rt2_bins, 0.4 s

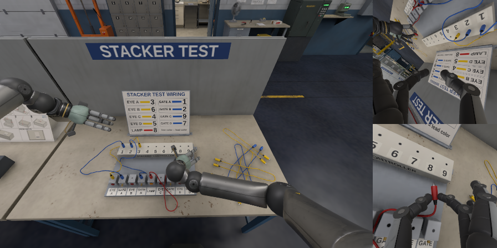R 544 16 98, 64 -11 -76, 29 -88 37, 9, tips 0 -14 144, 23 79 145, 0 13 146, -23 77 145. L 615 365 314, 22 -73 -65, 61 62 -49, 23, tips 0 21 145, 23 -102 129, 0 -19 147, -23 -99 133. Base. Head 0 45. Camera 137 3 789, 70 0 -71, 0 -100 0

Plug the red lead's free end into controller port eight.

0 135 130 143 89 136 168 255 128 128 128 128 128 128 128 128 128 128 128 128 128 128 128 128 128 128 209 128 128 128 128 128 128 128 128 128 128 128 128 128 128 128 128 128
